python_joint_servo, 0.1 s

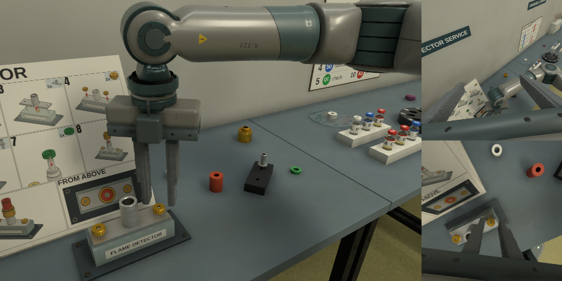R joints 85 19 -87 92 -96 91 111, 624 -35 79, 1 0 -100, -63 -78 0, 31. L joints 107 30 -45 112 -94 91 46, 556 40 589, 60 -58 -55, -67 -74 6, 128. Torso joints 708. Camera 238 143 402, 72 -52 -46, -57 -82 3
right.servo_j([1.480, 0.326, -1.523, 1.598, -1.672, 1.591, 1.945])
right.gripper.move(0.031)
left.servo_j([1.866, 0.528, -0.787, 1.955, -1.637, 1.589, 0.800])
left.gripper.move(0.128)
torso.move(0.708)

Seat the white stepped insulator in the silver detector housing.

right.servo_j([1.556, 0.398, -1.590, 1.742, -1.798, 1.583, 1.768])
left.servo_j([1.868, 0.526, -0.787, 1.953, -1.637, 1.590, 0.800])
